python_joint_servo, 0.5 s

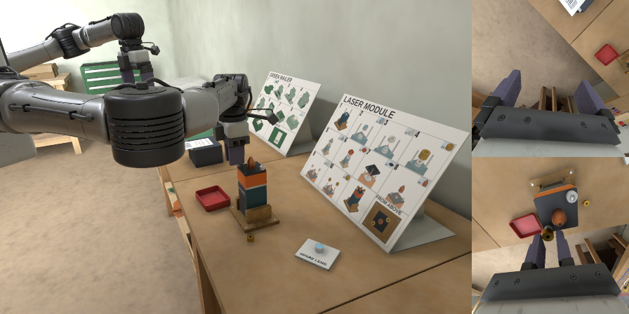R joints 81 85 -84 110 88 -87 -122, 412 -495 179, 0 0 -100, -55 -83 0, 22. L joints 102 6 -84 94 103 -96 89, 441 -81 330, 0 0 -100, 0 -100 0, 94. Torso joints 361. Base. Camera -128 -963 495, 69 60 -40, 63 -77 -6
right.servo_j([1.408, 1.480, -1.475, 1.915, 1.540, -1.514, -2.123])
right.gripper.move(0.022)
left.servo_j([1.789, 0.104, -1.474, 1.639, 1.796, -1.673, 1.557])
left.gripper.move(0.094)
torso.move(0.361)
base.move(0.000, 0.000, 0.000)

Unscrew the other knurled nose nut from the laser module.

right.servo_j([1.424, 1.435, -1.480, 1.882, 1.537, -1.524, -0.926])
left.servo_j([1.790, 0.104, -1.474, 1.638, 1.797, -1.673, 1.557])
